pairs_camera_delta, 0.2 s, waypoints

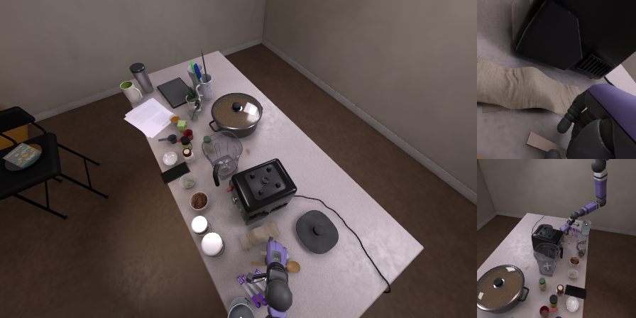R 127 392 745, 0 48 88, 22 -86 46, 8, tips 17 29 105, 18 67 105, 6 37 87, -9 31 78, -18 32 71. Base. Camera 842, 0 -51 -86

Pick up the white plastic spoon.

position x=+0 y=-2 z=+3 rotation rx=+0.3 ry=+0.0 rz=-0.1 grip=-1 thumb thumb_x=+0 thumb_y=+1 thumb_z=+0 index index_x=+0 index_y=+0 index_z=+0 middle middle_x=+0 middle_y=-1 middle_z=+0 ring ring_x=+0 ring_y=+0 ring_z=+0 little little_x=+0 little_y=+0 little_z=+1 | base forward=+0 left=+0 turn_left=+0.0
